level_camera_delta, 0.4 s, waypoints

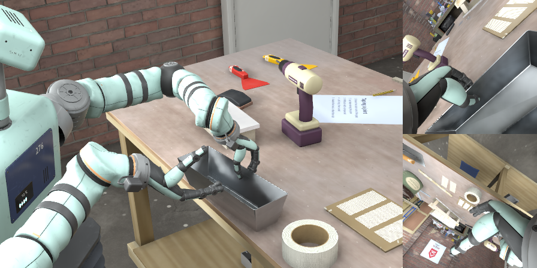R -24 534 897, 93 -27 23, 22 95 23, 81, tips 13 -9 104, 18 87 105, 3 87 105. L 52 755 1244, -9 99 -7, -81 -12 -58, 16, tips 13 -25 104, 18 -54 105, 3 -53 105. Camera 823, -3 46 89, 100 7 0

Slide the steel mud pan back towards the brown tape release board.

R500500500t500500501i500500500m500500500 L500500500500500500488t499494500i500507500m500506500
